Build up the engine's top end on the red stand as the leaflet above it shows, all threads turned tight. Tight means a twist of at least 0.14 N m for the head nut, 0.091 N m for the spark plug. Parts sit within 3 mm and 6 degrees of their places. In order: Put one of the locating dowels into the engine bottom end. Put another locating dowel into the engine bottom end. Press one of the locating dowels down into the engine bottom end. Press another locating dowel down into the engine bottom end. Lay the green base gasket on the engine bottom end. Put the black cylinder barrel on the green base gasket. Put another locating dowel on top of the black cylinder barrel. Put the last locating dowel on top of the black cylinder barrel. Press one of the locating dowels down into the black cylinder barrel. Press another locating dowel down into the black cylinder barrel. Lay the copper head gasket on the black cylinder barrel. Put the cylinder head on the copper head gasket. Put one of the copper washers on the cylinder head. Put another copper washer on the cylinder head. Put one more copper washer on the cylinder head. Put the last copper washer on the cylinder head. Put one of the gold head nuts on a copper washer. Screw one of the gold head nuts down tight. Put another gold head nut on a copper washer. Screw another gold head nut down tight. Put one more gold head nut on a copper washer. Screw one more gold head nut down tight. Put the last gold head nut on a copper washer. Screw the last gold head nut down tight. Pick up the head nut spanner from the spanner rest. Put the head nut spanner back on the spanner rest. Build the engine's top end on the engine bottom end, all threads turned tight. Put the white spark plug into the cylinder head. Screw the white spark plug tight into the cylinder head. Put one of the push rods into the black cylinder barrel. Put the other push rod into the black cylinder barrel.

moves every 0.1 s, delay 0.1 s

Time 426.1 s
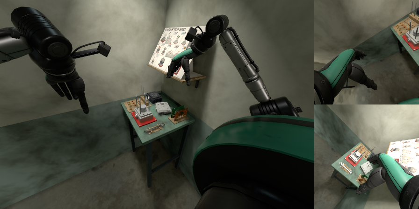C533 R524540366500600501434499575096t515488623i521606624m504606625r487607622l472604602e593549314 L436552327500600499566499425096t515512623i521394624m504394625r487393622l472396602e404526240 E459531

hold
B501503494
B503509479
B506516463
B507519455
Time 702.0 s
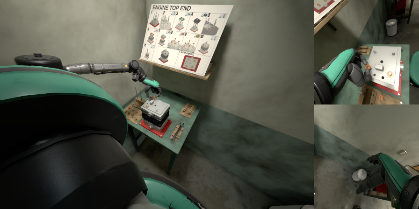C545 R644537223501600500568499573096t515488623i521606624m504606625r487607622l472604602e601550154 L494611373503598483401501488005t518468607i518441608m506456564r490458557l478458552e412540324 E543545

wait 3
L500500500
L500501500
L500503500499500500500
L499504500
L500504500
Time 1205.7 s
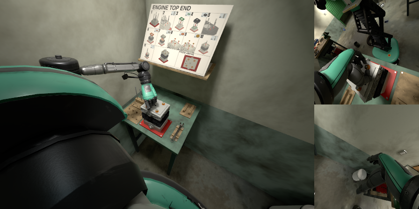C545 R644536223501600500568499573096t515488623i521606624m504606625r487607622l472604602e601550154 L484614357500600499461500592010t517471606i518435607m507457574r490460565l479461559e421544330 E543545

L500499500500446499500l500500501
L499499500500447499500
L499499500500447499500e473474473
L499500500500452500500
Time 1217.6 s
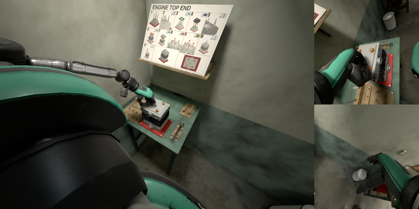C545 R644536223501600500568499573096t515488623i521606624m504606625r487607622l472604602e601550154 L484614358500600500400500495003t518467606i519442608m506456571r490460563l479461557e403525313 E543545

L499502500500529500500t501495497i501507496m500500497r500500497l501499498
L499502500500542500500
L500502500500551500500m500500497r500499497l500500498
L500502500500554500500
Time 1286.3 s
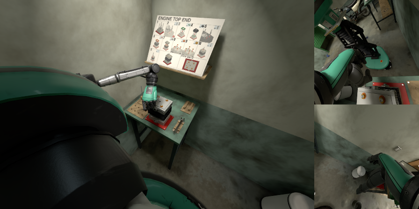C544 R644536224501600501568498573096t515488623i521606624m504606625r487607622l472604602e604553161 L485614359500600500520500598010t518471606i517435608m507456574r490460566l479461560e431560334 E543545

B526478500
B530471501
B530470501
B525475500
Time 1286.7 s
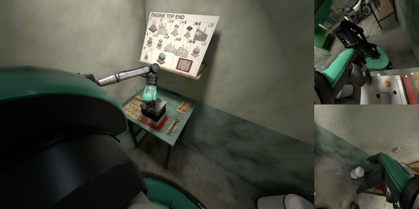C545 R644536223501600500568499573096t515488623i521606624m504606625r487607622l472604602e601553157 L485615357500600498520501598010t518471606i517435608m507456574r490460566l479461560e428559330 E543545

B515485499
hold
hold
hold
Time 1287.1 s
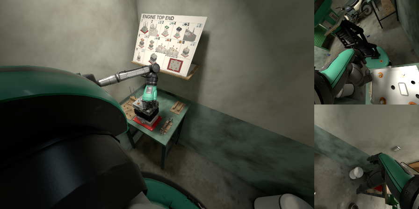C545 R644538223500600500568500573096t515488623i521606624m504606625r487607622l472604602e601553158 L484615358499600499520501598010t518471606i517435608m507456574r490460566l479461560e428559331 E543545

hold
hold
hold
hold
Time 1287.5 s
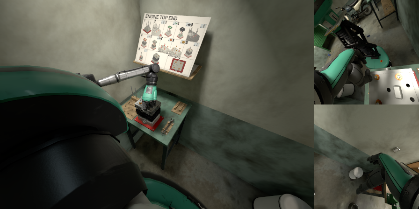C545 R644537224501600500568499573096t515488623i521606624m504606625r487607622l472604602e603553159 L485615358500600499520501598010t518471606i517435608m507456574r490460566l479461560e430559331 E543545

hold
hold
hold
hold
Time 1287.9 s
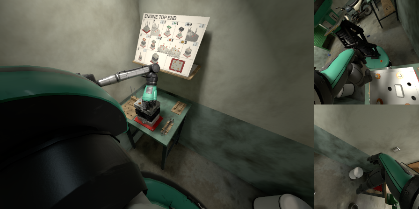C545 R644536224501600500568499573096t515488623i521606624m504606625r487607622l472604602e603553158 L485615358500600499520501598010t518471606i517435608m507456574r490460566l479461560e431559331 E543545

Lt500502503i500498504m499500503
Lt500512513i499486514m499500518
Lt501527518i501471517m497475543
Lt500535512i503468510m500450544
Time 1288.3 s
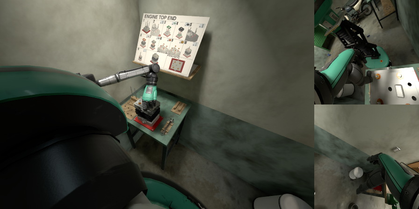C545 R644537224501600500568499573096t515488623i521606624m504606625r487607622l472604602e602553158 L484615358500600499520501598022t518478616i516425619m506457588r490460566l479461560e430559331 E543545

Lt498527503i505479502m501442527
Lt497514499i506490499m502464507
Lt498506499i504495499m501483500
hold
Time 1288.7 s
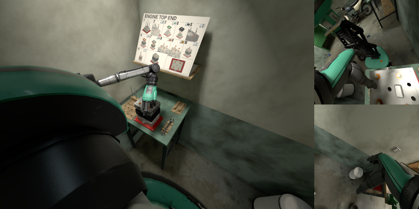C545 R644537224501600500568499573096t515488623i521606624m504606625r487607622l472604602e603553158 L485615358500600499520501598096t516511623i523396625m506398625r490460566l479461560e430559331 E543545

hold
L504500499500497500500t500498501i500502501m500503501
L508501499501493500500t500493501i500508501m500509500e501498501
L514502498501488500500t500488501i500511501m500512500e501496502
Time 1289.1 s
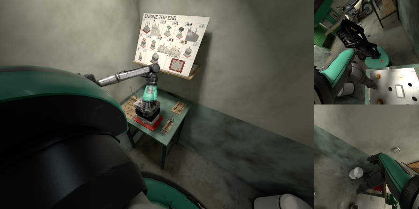C545 R644537224501600500568499573096t515488623i521606624m504606625r487607622l472604602e603553158 L486615357500600499517501599096t515511623i524396625m506396626r490460566l479461560e430559331 E543545

L519502497501483499500t500487501i500512500m500511500
L522503496501481499500i500511500m500512500
L522504496502480499500i500511500m500512500
L521504497502480499500t499497498i500511500m500512500
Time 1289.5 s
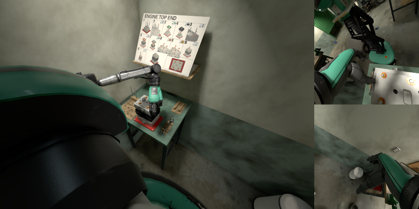C545 R644536224501600500568499573096t515488623i521606624m504606625r487607622l472604602e603553158 L493616356500600501494499600069t516496626i524412626m506412625r490460566l479461560e431559332 E543545

L520504497502481498500t499492499i500511500m500512500
L518505497501481498500t500490500i500512500m500512500
L517506498501481499500t500489500i500505500m500505500
L516507498501481499500t500489500i500505500m500504500
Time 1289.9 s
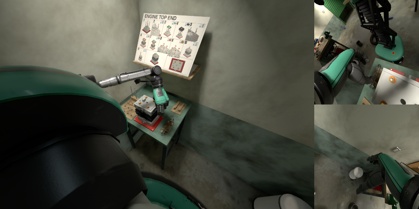C545 R644536224501600500568499573096t515488623i521606624m504606625r487607622l472604602e603553158 L501618355501600504466497594046t515488624i524427626m506428625r490460566l479461560e430560331 E543545

L516507499502482498500t500501500i500502500m500501500
L514508499502482498500t501495499i500506499m500505499r500500499l500500499
L513508499502481498500t500498500i500501500m500501500r500500501l501500500
L512509500501481498500t500495500r500500501
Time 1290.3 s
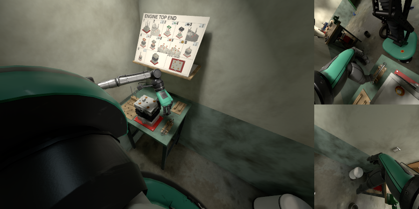C545 R644537224501600500568499573096t515488623i521606624m504606625r487607622l472604602e603553158 L508622355501600506443495582035t515481624i524431625m506431625r490460566l479461559e429561330 E543545

L512509501501481498500t500496500i500501500m500501500r500500501
L510511501501481498500t501485497i499507498m500506498r500500497l500500498
L509512501502481498500t500499500i500499500m500499500r500500499l499500500
L507512501502482498500
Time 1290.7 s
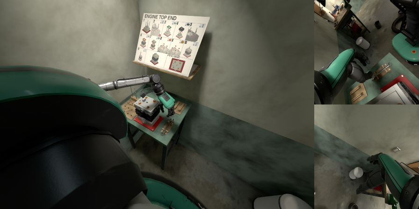C545 R644537224501600500568499573096t515488623i521606624m504606625r487607622l472604602e603553158 L512626355501600508423496563021t516471623i523435624m506434624r490460565l479461559e426561328 E543545

L506512501501482498500r500500501l500500501
L505512502501482498500
L505511502501481498500
L505511502501481498500
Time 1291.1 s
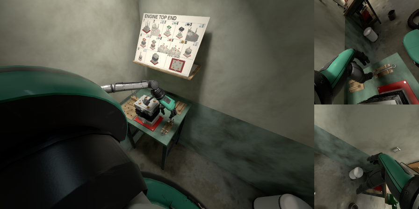C545 R644536224501600500568499573096t515488623i521606624m504606625r487607622l472604602e603553158 L515631356501599510409496541032t515477624i524430625m506430625r490460566l479461560e423561326 E543545

L504511502501481498500
L504510502500481498500
L503509502500481498500
L503508502500481499500
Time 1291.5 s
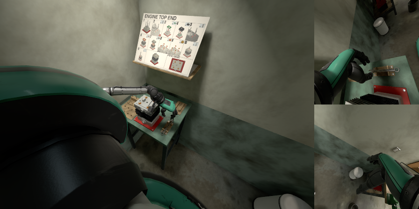C545 R644536224501600500568499573096t515488623i521606624m504606625r487607622l472604602e603553158 L517635357500599510401499515032t515477624i524430625m506430625r490460566l479461560e421561325 E543545

L503508501500481499500
L503507501500481498500
L503507501499481498500
L502507501499481499500
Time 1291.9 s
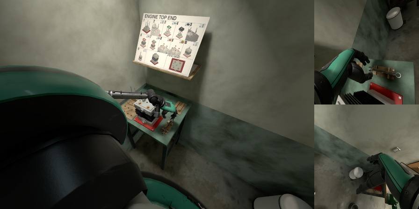C545 R644537224501600500568499573096t515488623i521606624m504606625r487607622l472604602e603553158 L518639357499599510401500488032t515477624i524430625m506430625r490460566l479461560e420562324 E543545

L502506501499481499500
L502505501499481499500
L502505501499481499500
L502505501500481499500
